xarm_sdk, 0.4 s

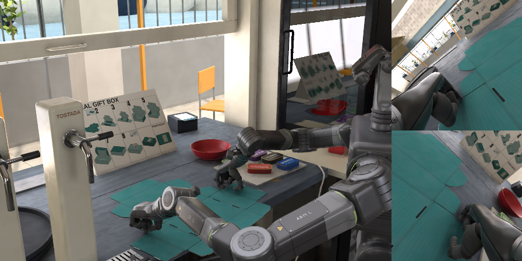R 471 -191 0, -14 5 -99, 93 -35 -15, 25, tips 16 19 107, 16 74 108, 6 44 75, -10 40 66, -21 39 59. L 638 180 12, 26 -10 -96, -90 34 -27, 0, tips 21 -44 80, 17 -47 124, 6 -43 75, -10 -40 66, -22 -39 60. Base. Camera 84 1285 729, 31 -90 -31, -95 -32 -2
right.set_servo_cartesian([471.2, -190.9, 0.4, -171.5, -0.1, 69.3])
right.set_gripper_position(219)
right.move_thumb(16.3, 19.2, 106.9)
right.move_index(16.5, 74.2, 107.8)
right.move_middle(6.1, 43.6, 74.6)
right.move_ring(-9.9, 40.3, 66.1)
right.move_little(-20.8, 39.0, 59.4)
left.set_servo_cartesian([637.9, 179.9, 11.7, -164.0, -0.1, -110.5])
left.set_gripper_position(0)
left.move_thumb(20.8, -44.1, 80.3)
left.move_index(17.3, -47.3, 124.3)
left.move_middle(5.9, -43.5, 74.6)
left.move_ring(-10.1, -40.1, 66.5)
left.move_little(-22.5, -38.6, 59.7)
base.move(0.0, 0.0, 0.0)

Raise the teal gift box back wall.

right.set_servo_cartesian([426.7, -183.5, 0.6, -171.0, 0.0, 63.8])
right.set_gripper_position(221)
right.move_thumb(16.2, 19.1, 106.9)
right.move_index(16.5, 74.6, 107.8)
right.move_middle(6.1, 43.6, 74.7)
right.move_ring(-10.0, 40.3, 66.3)
right.move_little(-20.5, 39.0, 59.3)
left.set_servo_cartesian([628.2, 169.8, 11.3, -164.1, -0.1, -116.2])
left.move_thumb(21.5, -43.9, 80.2)
left.move_index(16.3, -50.9, 125.2)
left.move_middle(5.7, -43.8, 74.6)
left.move_ring(-10.2, -40.3, 65.7)
left.move_little(-22.3, -38.3, 59.4)
base.move(-0.1, 0.0, 0.0)
